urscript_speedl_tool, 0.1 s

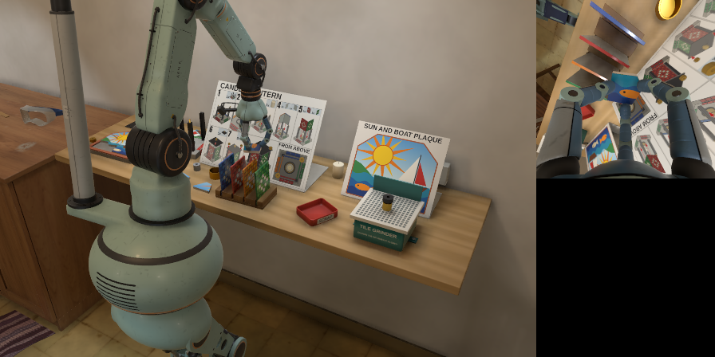R -60 682 1383, 0 100 1, 42 0 91, 39, tips 0 -26 146, 24 14 147, -25 14 147. Base. Camera 848, -1 51 86, 100 2 0

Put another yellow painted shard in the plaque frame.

speedl(in_tool([0.000, 0.000, 0.000, 0.00, 0.00, 0.00]), a=5)
rq_move(212)
set_thumb([0.000, 0.000, 0.000])
set_index([0.000, 0.000, 0.000])
set_middle([0.000, 0.000, 0.000])
set_base([0.000, 0.163, 0.00])
